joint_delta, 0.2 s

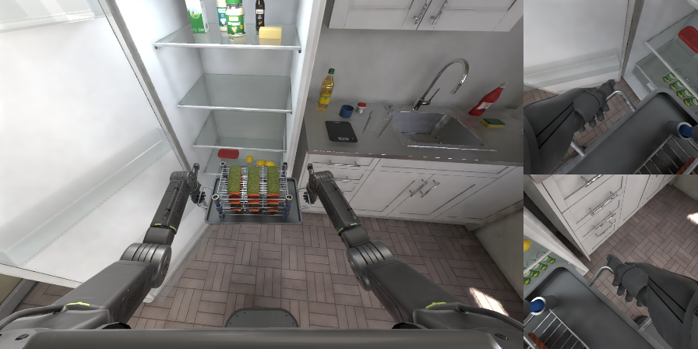R joints 30 12 -20 64 20 -72 102, 608 -177 78, 23 65 -73, 17 -76 -62, 0, tips 53 81 67, 19 67 86, 4 60 87, -11 57 83, -26 55 73. L joints 29 13 -7 60 19 -72 89, 610 246 77, 22 -65 -73, -18 -76 62, 0, tips 54 -81 67, 19 -67 86, 4 -59 86, -11 -57 83, -26 -56 74. Torso joints 929. Base. Head 0 49. Camera 142 0 755, 65 0 -76, 0 -100 0

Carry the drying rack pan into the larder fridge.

R493505497524490483510500t499500500i501496498m500500500r500500500l500498499 L491503497527490485510500t500500500i501504498m500500500r500500500l500501500 T501 B535501500
